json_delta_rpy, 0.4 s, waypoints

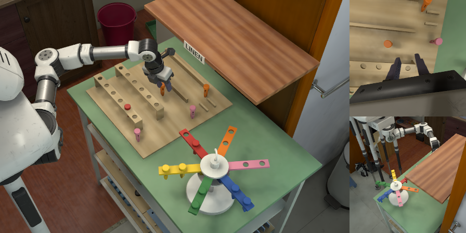R 783 92 143, 27 -5 -96, 30 -94 14, 38. Camera 84 -879 1411, 39 50 -77, 80 -60 1

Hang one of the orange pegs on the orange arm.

{"arm": {"position": {"x": 25.9, "y": 62.8, "z": -32.4}, "rotation": {"roll": 8.3, "pitch": -1.6, "yaw": -16.8}}}
